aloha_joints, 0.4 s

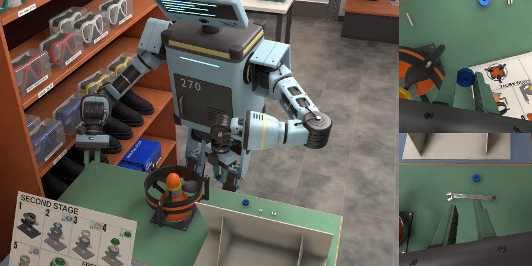R joints 50 31 -34 102 -138 81 13, 563 -188 203, 53 27 -80, 44 -90 0, 24. L joints 83 55 -80 123 80 -92 49, 368 235 196, 1 0 -100, 30 95 0, 25. Torso joints 512. Base. Camera 1529 845 1259, -71 -43 -56, -51 86 -1
[1.440, 0.956, -1.395, 2.138, 1.396, -1.601, 0.857, 0.22, 0.873, 0.538, -0.596, 1.775, -2.400, 1.421, 0.220, 0.22, 0.512, 0.000, 0.000, 0.000]

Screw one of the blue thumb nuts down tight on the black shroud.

[1.452, 0.874, -1.344, 2.146, 1.426, -1.673, 1.762, 0.00, 0.874, 0.538, -0.596, 1.775, -2.399, 1.422, 0.220, 0.22, 0.512, 0.000, 0.000, 0.000]
